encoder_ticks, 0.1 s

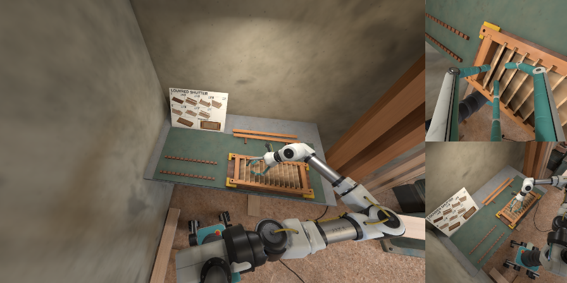R joints 74 100 -79 117 -67 62 -55, 402 -325 104, 19 45 -87, -38 -78 -49, 43, tips 0 -22 199, 26 15 200, -26 16 200. Torso joints 289. Base. Camera 115 -25 998, 50 -10 -86, -21 -98 -1
2895,3185,1149,3384,1290,2754,1426,43,0,-22,199,26,15,200,-26,16,200,289,0,0,2048

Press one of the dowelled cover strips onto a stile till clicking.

2896,3142,1208,3308,1231,2821,1634,58,0,-32,200,31,18,200,-31,18,199,289,0,0,2048
